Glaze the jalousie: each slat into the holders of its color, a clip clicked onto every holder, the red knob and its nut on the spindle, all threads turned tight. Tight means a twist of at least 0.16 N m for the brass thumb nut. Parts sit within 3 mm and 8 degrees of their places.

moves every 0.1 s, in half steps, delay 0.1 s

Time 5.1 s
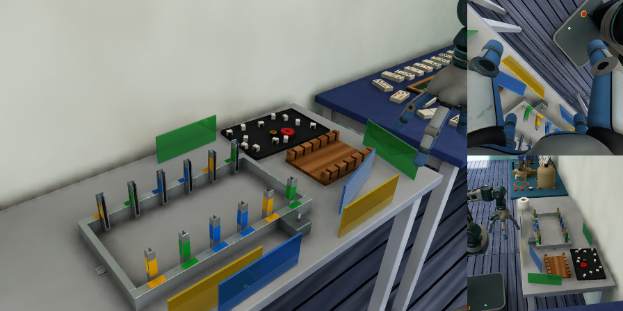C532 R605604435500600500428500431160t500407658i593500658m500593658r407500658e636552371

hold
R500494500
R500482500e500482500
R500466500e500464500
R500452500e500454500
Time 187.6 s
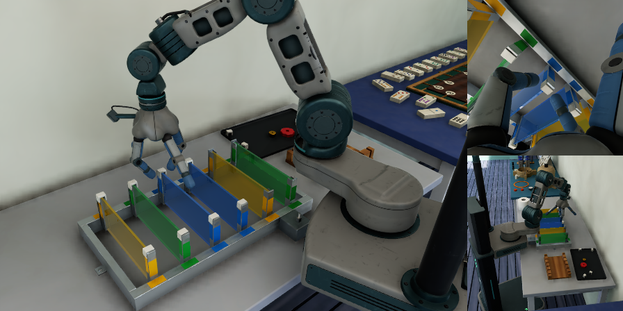C532 R459643462505600495576500565033t500474657i624500638m500526657r376500638e518540457

R498484503507500507500t500511500m500489500
R496496507t500511500m500489500
R497502508500502500500t500503499m500496499
Rt500512494i498500502m500482490r504500504
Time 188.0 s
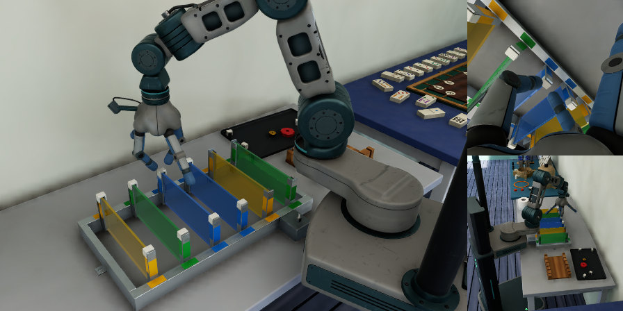C532 R459639463500600500576500565015t500483657i624500638m500517657r376500638e522538455

Rt500504498i499500500m500494497r501500501
Rt500513494i497500502m500480489r505500504
R500502500t500497504i501500499m500505505r498500498
Rt500498504
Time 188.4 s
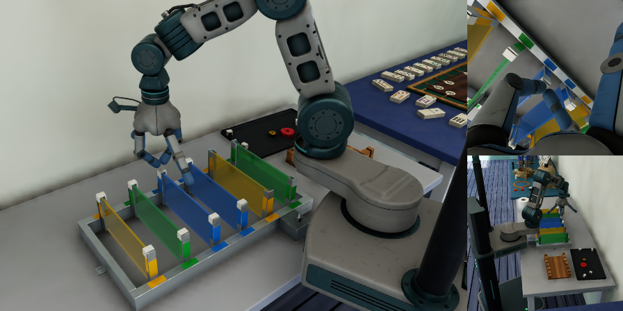C532 R459639463500600500577500564000t500491654i623500639m500506652r378500640e522538455

R500502500t500499503m500504505
Rt500503501m500500503
Rt500505500m500497501
Rt500505500m500495500
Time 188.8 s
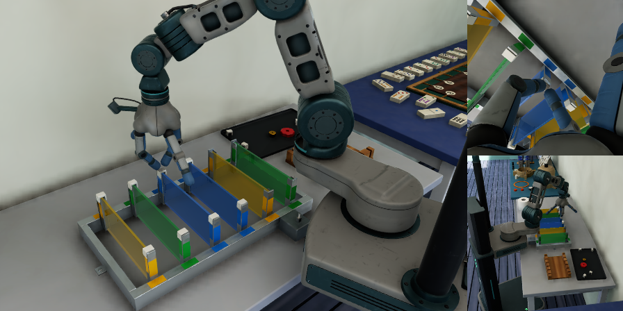C532 R459639463500600500577500564002t500490658i624500638m500511657r376500638e521538455

Rt500507496i498500501m500489494r501500501
Rt500517489i495500505m500473482r506500505
R500502500t500513492i493500506m500479487r507500506
R500504500t500506497i493500505m500490495r507500506
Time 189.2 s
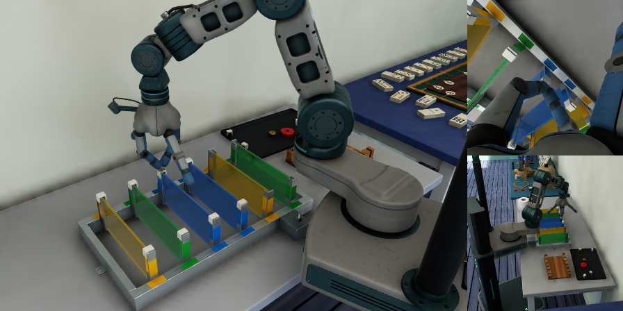C532 R459639463500600500577500564000t500494657i622500639m500507657r377500639e521538455

R500508500t500502499i493500505m500496498r507500505
R500512500t500501499i493500505m500496498r507500505
R500516500i494500504r507500505
R501518498t500507496m500488493r504500503
